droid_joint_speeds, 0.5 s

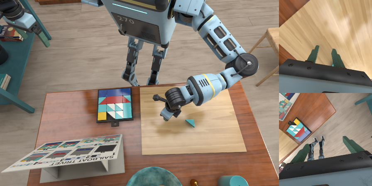R joints 137 54 -88 101 109 -107 51, 461 -294 408, 0 0 -100, 0 -100 0, 110. L joints 78 63 -71 113 70 -84 -61, 429 332 81, 1 1 -100, -95 32 -1, 42. Torso joints 440. Camera 748 328 918, -40 -20 -89, -41 91 -2

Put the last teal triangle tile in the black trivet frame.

[0.00, 0.00, 0.00, 0.00, 0.00, 0.00, 0.00, 0.00, -0.17, 0.48, 0.05, -0.07, 0.16, 0.28, -0.51, 0.61, 0.000]
